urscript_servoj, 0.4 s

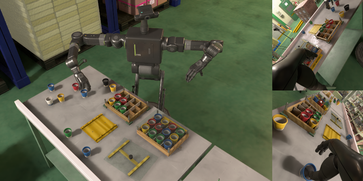R joints 64 91 -65 105 116 -59 -47, 385 -404 950, 0 0 -100, 60 80 0, 58, tips 15 10 125, 23 83 126, 6 83 125, -10 40 66, -22 39 60. L joints -12 92 41 103 123 -87 -40, 351 399 1118, 0 1 -100, -50 87 0, 96, tips 15 12 123, 21 -106 124, 4 -106 125, -13 -107 122, -28 -104 102. Torso joints 283. Base. Camera 1808 300 2265, -73 -16 -66, -18 98 -4
servoj([1.1124, 1.5948, -1.1303, 1.8370, 2.0256, -1.0211, -0.8225]) # right
rq_move(102) # right
set_thumb([0.015, 0.010, 0.125]) # right
set_index([0.023, 0.083, 0.126]) # right
set_middle([0.006, 0.083, 0.125]) # right
set_ring([-0.010, 0.040, 0.066]) # right
set_little([-0.022, 0.039, 0.060]) # right
servoj([-0.2014, 1.6087, 0.7077, 1.7926, 2.1498, -1.5211, -0.6915]) # left
rq_move(0) # left
set_thumb([0.015, 0.012, 0.123]) # left
set_index([0.021, -0.106, 0.124]) # left
set_middle([0.004, -0.106, 0.125]) # left
set_ring([-0.013, -0.107, 0.122]) # left
set_little([-0.028, -0.104, 0.102]) # left
set_torso([0.283])
set_base([0.000, 0.000, 0.0000])

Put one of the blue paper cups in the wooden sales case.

servoj([1.0931, 1.6022, -1.1427, 1.7509, 2.1047, -1.0618, -0.9971]) # right
set_thumb([0.015, 0.011, 0.125]) # right
set_middle([0.006, 0.082, 0.125]) # right
set_little([-0.021, 0.039, 0.060]) # right
set_base([0.000, 0.000, -0.0001])
